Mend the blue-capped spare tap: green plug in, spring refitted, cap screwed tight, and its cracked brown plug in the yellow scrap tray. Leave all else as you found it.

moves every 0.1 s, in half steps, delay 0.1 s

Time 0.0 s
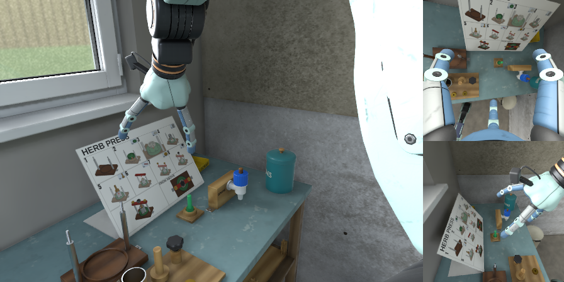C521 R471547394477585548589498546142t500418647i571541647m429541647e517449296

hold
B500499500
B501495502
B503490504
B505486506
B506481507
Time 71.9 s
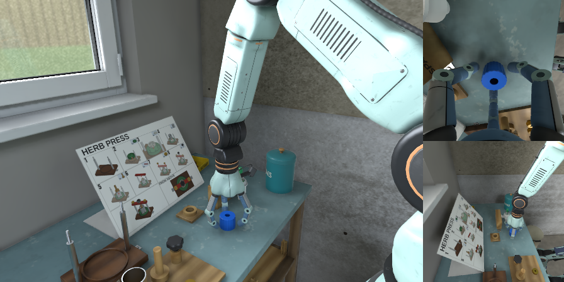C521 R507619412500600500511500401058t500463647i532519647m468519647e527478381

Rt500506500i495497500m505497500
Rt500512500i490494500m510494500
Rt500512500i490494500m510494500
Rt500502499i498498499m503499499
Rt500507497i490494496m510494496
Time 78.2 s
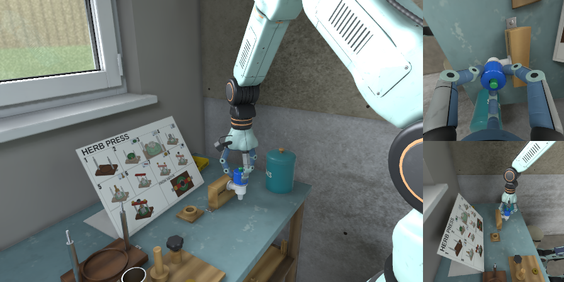C521 R519599439500600500488500599037t500473646i523513645m477512646e540473383

R497502501500612500500
R499502502502612501500
R499502502503610499500
R497502501501612498500
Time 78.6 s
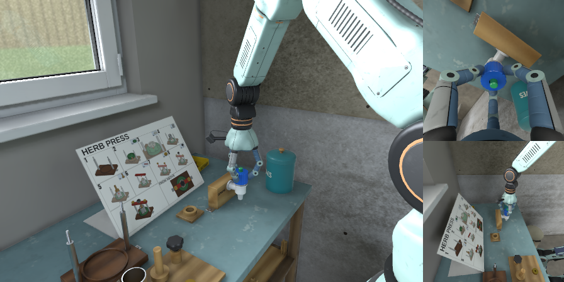C521 R519600438500600500566500575037t500473646i523513645m477512646e540473383

R497502501500612500500
R499502502500612500500
R499502502501612498500
R499502502501610498500
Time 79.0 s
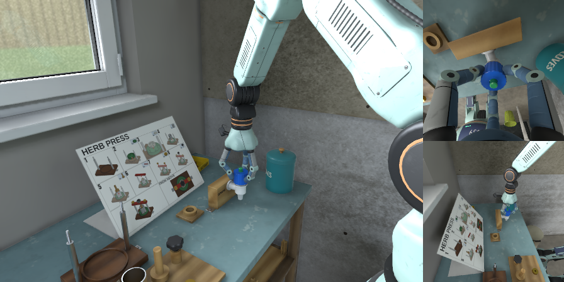C521 R519600438500600500600500502037t500474646i523513645m477513646e540473384

R499502502501610498500
R499502502501612498500
R499502502501604498500
R499502502500566500500
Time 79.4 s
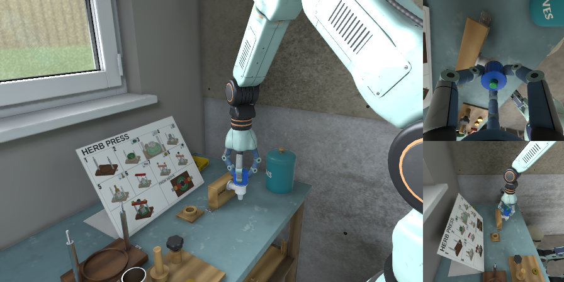C521 R519600438500600500569500428037t500474646i523514646m477513646e540473383

R499502502500522500500
R499502502500504500500
hold
R500500500
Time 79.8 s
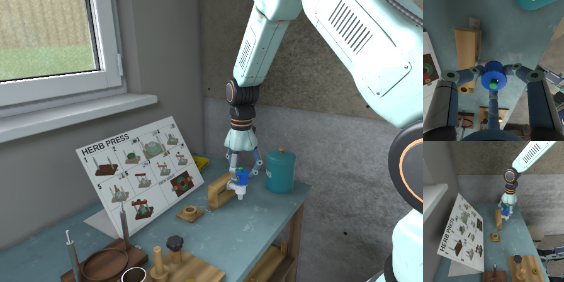C521 R519600438500600500553501415037t500474646i524514646m477513646e540473383

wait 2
Ri479484489m521488489
Rt500515494i482486491m519489491
Rt500507498i492494497m508495497
Rt500499500i500501500m499500500
Rt500497500i502501500m498501500
Rt500496500i503502500m497502500
hold
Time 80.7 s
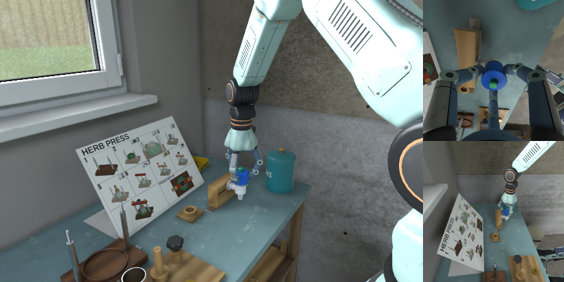C521 R519600438500600500554501416042t500471646i526515646m475514646e540473383

Rm498501500
Rt500498500m498501500
R500500500500498500500i501501500m498501500
R499500502500462500500t500498500m498501500
R499500502500418500500i501501500
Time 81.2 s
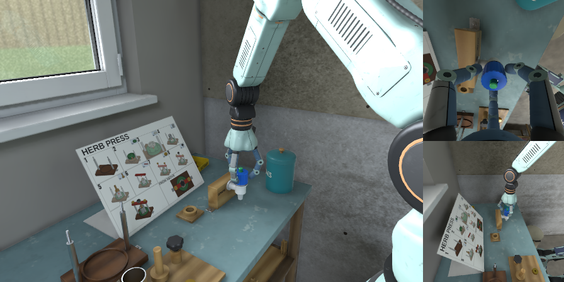C521 R519600438500600500554500416047t500468646i528516646m473516646e540473383

R500500500500394500500
R500500500500390500500
R500500500499390502500
R500500500499388502500
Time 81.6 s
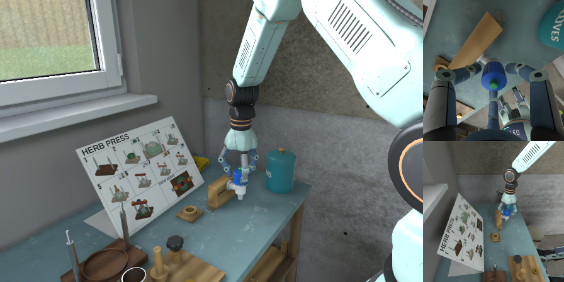C521 R519600439500600500596500471050t500467646i528517646m471516646e539473383

R502500501500390500500
R502498501500390500500
R500498500500390500500
R500500500499390502500
